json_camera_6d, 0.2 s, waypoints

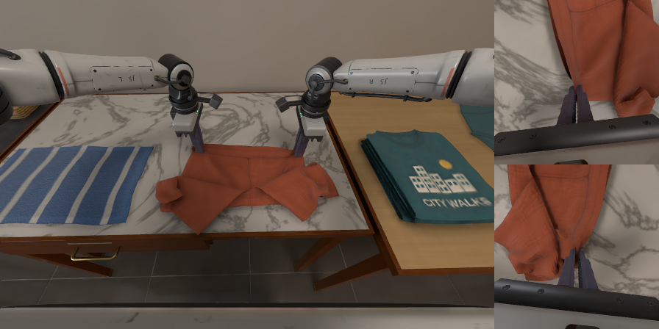R 166 -43 620, 0 57 82, 0 -82 57, 8. L -156 -55 630, 1 57 82, -5 82 -57, 4. Base. Head 0 52. Camera 684, 0 -62 -79
{"right": {"position": [0.166, -0.043, 0.620], "rotation": [-1.000, 0.002, -0.003, -0.003, -0.819, 0.574], "gripper": 0.008}, "left": {"position": [-0.156, -0.055, 0.630], "rotation": [0.999, 0.036, -0.033, -0.048, 0.819, -0.572], "gripper": 0.004}, "base": [0.000, 0.000, 0.000], "head": [0.000, 0.906]}

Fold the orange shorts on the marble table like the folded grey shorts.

{"right": {"position": [0.161, -0.067, 0.597], "rotation": [-1.000, 0.009, -0.008, -0.012, -0.834, 0.552], "gripper": 0.004}, "left": {"position": [-0.162, -0.073, 0.600], "rotation": [1.000, 0.016, -0.016, -0.022, 0.834, -0.551], "gripper": 0.000}, "base": [0.000, 0.000, 0.000], "head": [0.000, 0.903]}
